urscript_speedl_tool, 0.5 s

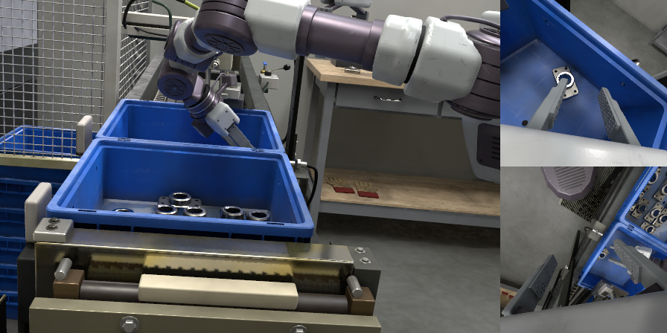R 185 92 1176, 0 100 0, -70 0 -71, 104. L 17 316 1210, 60 69 41, 53 3 -84, 55. Camera 1238, 3 28 96, 100 -10 0

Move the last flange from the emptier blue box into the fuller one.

speedl(in_tool([-0.001, 0.000, 0.000, 0.00, 0.00, 0.00]), a=5) # right
rq_move(0) # right
speedl(in_tool([-0.026, -0.076, 0.043, -0.26, 0.10, 0.23]), a=5) # left
rq_move(121) # left
